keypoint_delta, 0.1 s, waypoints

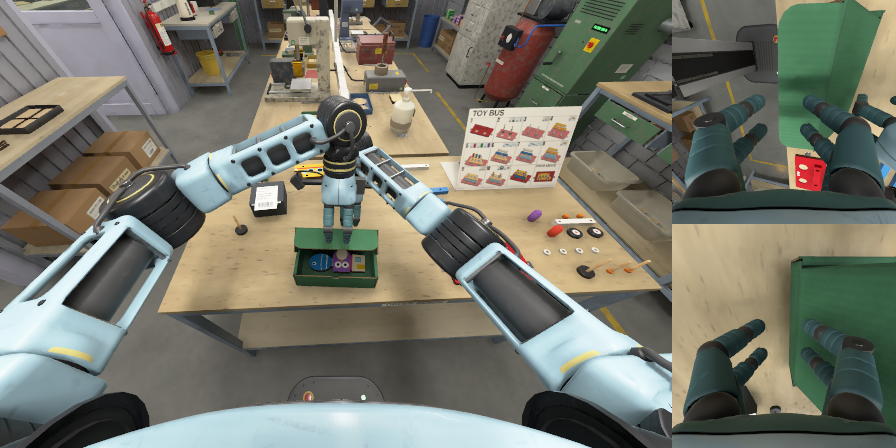R 40 517 437, 0 100 -9, -3 -9 -100, 38, tips 18 -27 131, 19 27 131, -19 27 131, -19 -28 131. L 5 393 294, -1 97 -26, 3 26 97, 38, tips 18 27 131, 19 -27 131, -19 -27 131, -19 27 131. Base. Head 0 52. Camera 1495, 0 79 62, 100 0 0

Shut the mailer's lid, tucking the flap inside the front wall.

R500499500499501504499500495t500498500i500501500m500500500r500499500 L499499500502501505502499496i500499500m500500500r500500500 B500501500 E500500
